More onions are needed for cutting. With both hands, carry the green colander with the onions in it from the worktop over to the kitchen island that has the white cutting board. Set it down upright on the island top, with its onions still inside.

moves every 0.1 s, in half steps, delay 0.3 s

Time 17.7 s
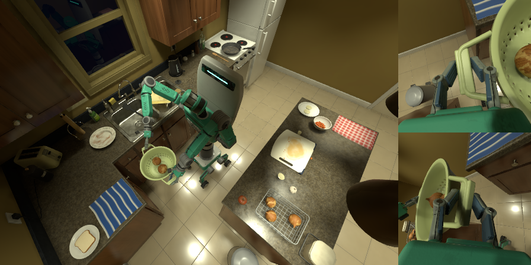C556 R385784404495543410462583541023e383733533 L443786338447571453434500575024e526704408

B486490521
B492494513
L504496499 B496498506
B498502506
B495506513
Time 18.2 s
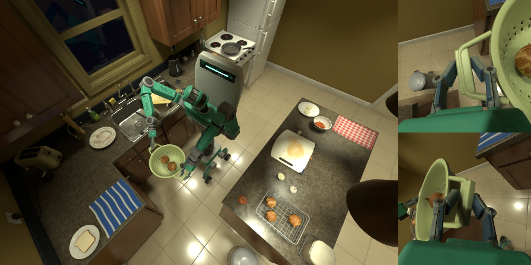C556 R397785404505543410457583537023e380733531 L462786345453571447426500567024e538704426

B491509522
B487513530
B484516539
B481519547
B478521554
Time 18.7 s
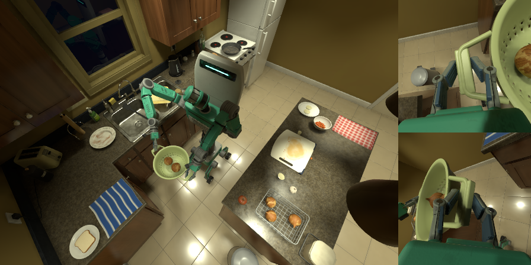C556 R405785399510543410456583535023e382733527 L473786344456571445422500563024e544704428

B475524561
B471526568
B469528573
B467529577
B466531581
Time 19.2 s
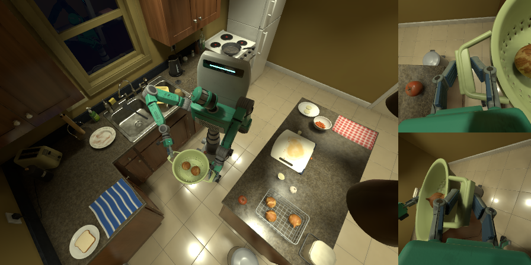C556 R440785384526543414450583526023e392733506 L517786342467571438412500547024e569704437

B464532584
B463533586
B462533587
B463533588
B463533587
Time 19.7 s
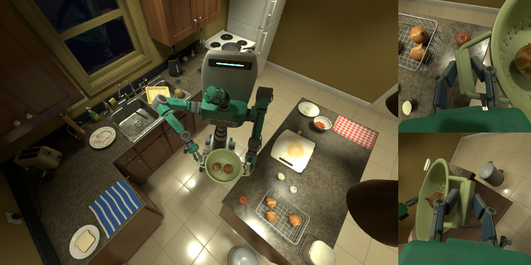C556 R497785373550543425445583511023e415733478 L582786355486571431402500520024e604704461

B464532585
B465531582
B467530579
R495498503501500502500 B468529574
B470527569
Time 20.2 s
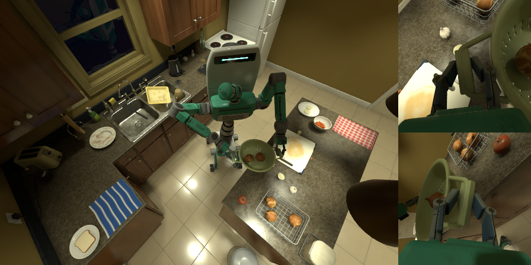C556 R559785381570543443444583493023e448733456 L646786390507571430401500489024e634704498

B473524564
B477522558
R494498500 B480519550
B483517542
B486514534
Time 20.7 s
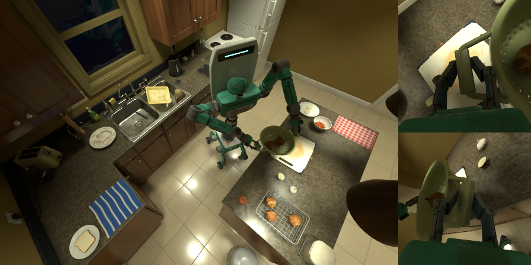C556 R606784402582543463447582479023e481732447 L688786432525571434406500465024e649704535

B489510525
B493506517
B497503509
B504504509
B514510521
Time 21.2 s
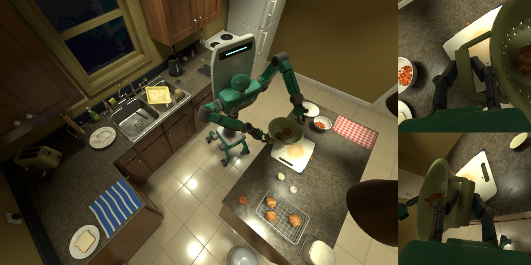C556 R627784417586543474450582473023e500732445 L705786457533571437412500453024e654704556

B526519538
B536527553
B542532563
R514496512497502505500 B544534568
R503494511 B543532566
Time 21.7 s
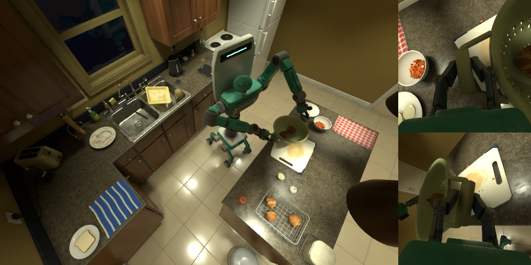C556 R643784416589542482454583469023e514732437 L717785464539570441416501446024e659704559

B538527558
B529520545
B518512528
hold
hold
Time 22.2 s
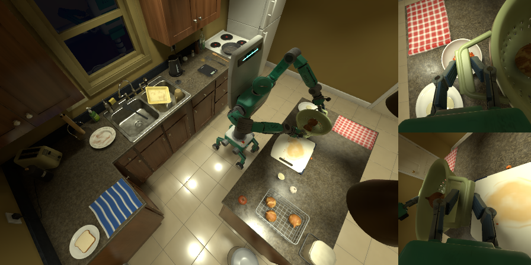C556 R700785427590544501460582459023e567731417 L762787489550571450430499429024e681704568

hold
hold
hold
hold
hold
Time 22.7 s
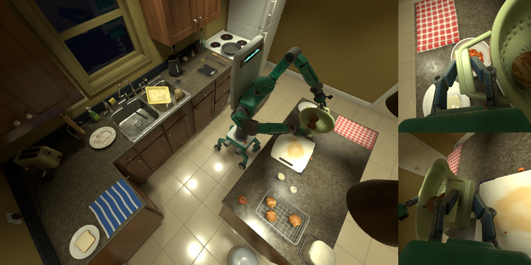C556 R705784428590543504462583458023e577732413 L764785492552571452432500426024e683704569

hold
hold
hold
R508498494500502502500 L508494494
R517498484 L519492484
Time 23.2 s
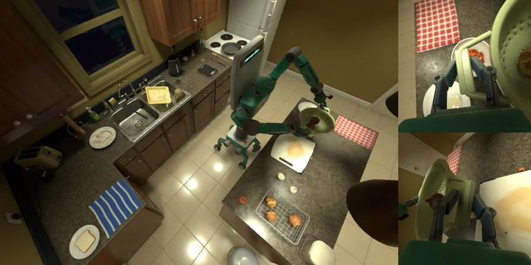C556 R706784428590543504462582458023e578732414 L765786493552571452432500426024e684704570

R530498471 L530494471
R541498461 L540496463
R552498449498502501500 L554496452498500500500
R562496442 L562494442
R569498433 L568496435
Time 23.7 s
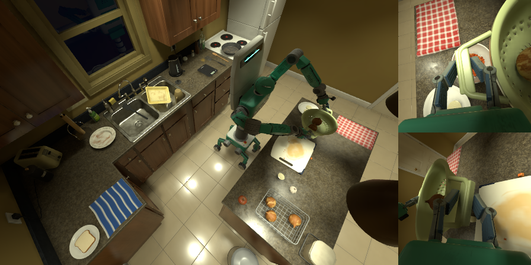C556 R711785422590543504462583459023e583730415 L771786486552571453432500426024e689706565

R569496431 L571496431
R569496431 L571496431
R571496431 L571496431
R572500430 L571498431
R570502429 L571500431
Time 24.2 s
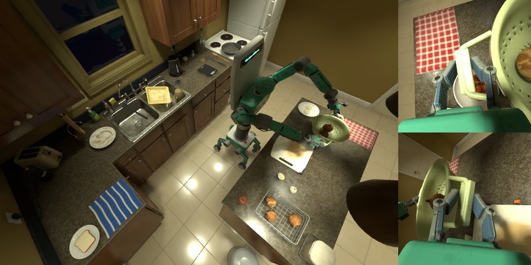C556 R727785406590543505463583459023e599728422 L787786470552571453432500426024e701714554

R567508430 L571506431
R567516432 L569514433
R558538441 L560534441
R548558450 L549554453
R528578470 L530574471
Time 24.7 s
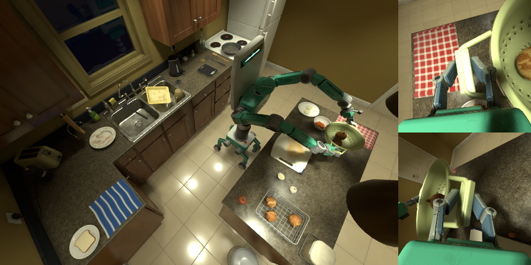C556 R746787388590543505462583459023e623738426 L806788452551571452432500427024e717732540

R512584486 L514580487
R500578498 L500574498
R496564501 L495558503
R493548502 L493544504
R493534502 L495528505
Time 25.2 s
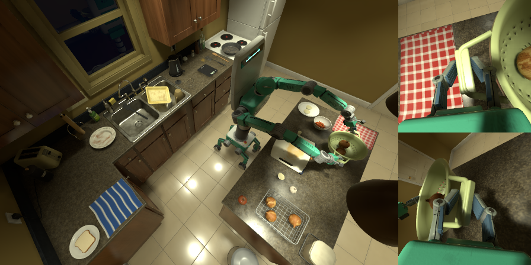C556 R756805378590543504463583458023e637761423 L816806442552571452432500427024e728756530

R493518502 L495514505
R495510503 L495506505
R495504505
hold
hold
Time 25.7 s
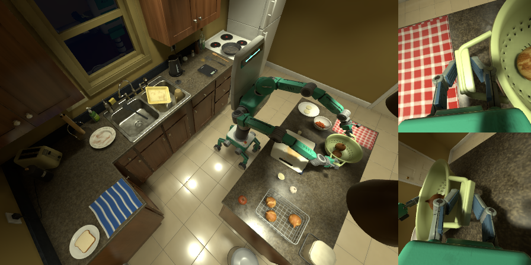C556 R756815378590543504462583459023e637768421 L816816442552571452432500426025e728760528

hold
R495500503498500501539 L497502503500500502515
R493500504 L497500505
L495500505
R491498502 L494498507
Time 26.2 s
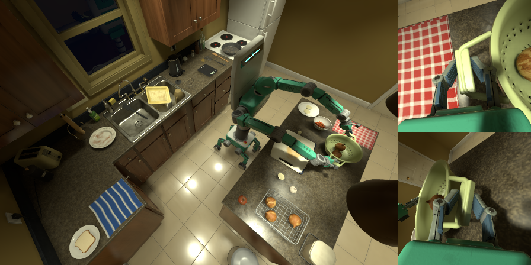C556 R756815378590543503462583459023e637768421 L815816442552570452432500427024e728760528

hold
R491492504 L494490507
R479486503 L486480513
R463478501e479470493 L478466521
R443462504 L465448532
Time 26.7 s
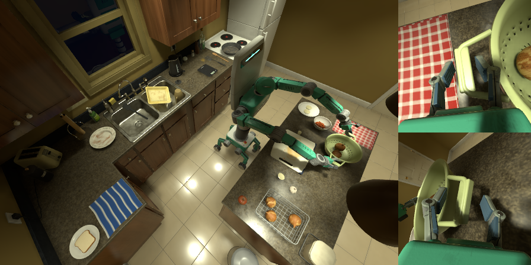C556 R755815378590543503462583458063e636767420 L815816442552571452432500426040e728759529

R433448510 L457438541
R432428518 L452424543
R436416525 L452418543
R445412529 L456422542
R456420528 L462430538
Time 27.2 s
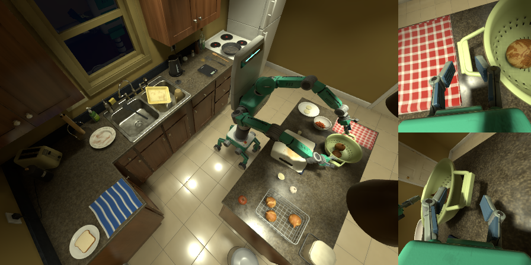C556 R743807378590543503462583458063e626755417 L808806449552570452432500427040e723745533

R466432527 L470444529
R474448520 L478456521
R485468511 L488476514
L494490507
R501498502
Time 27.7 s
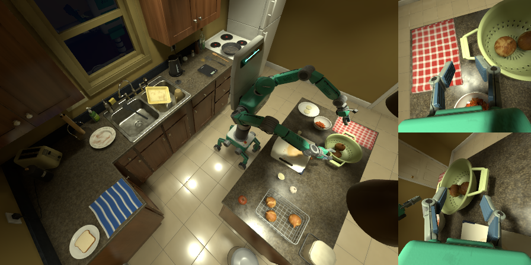C556 R731788385590543503462583458063e612736421 L798788458552570452432500426040e713727543

hold
hold
hold
R501494504 L501496504
R502494507 L503496505
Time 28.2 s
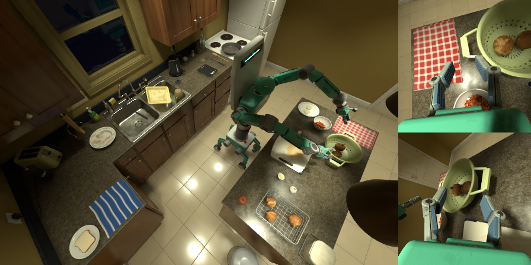C556 R730786386590543503462582458063e610733422 L797787459552571452432500426040e711725544

R504494507 L502496507
hold
hold
hold
hold
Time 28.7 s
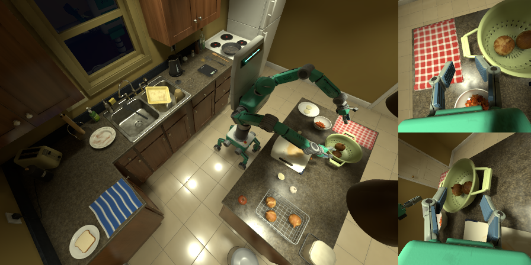C556 R731785386590543503462582458063e611733423 L797786459552571452432500426040e711725545

hold
hold
hold
hold
hold
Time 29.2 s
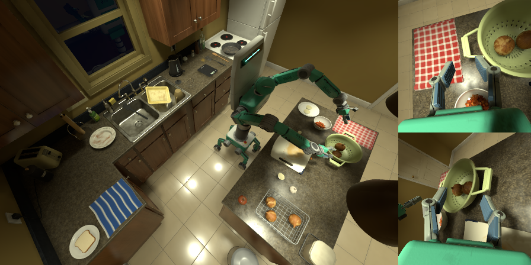C556 R731785386590543503462582458063e611733423 L797786459552571452432500426040e711725545

hold
hold
hold
hold
hold
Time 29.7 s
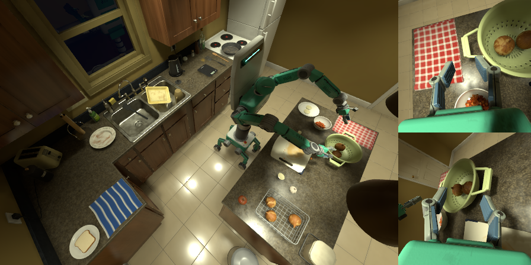C556 R731785386590543503462582458063e611733423 L797786459552571452432500426040e711725545

done
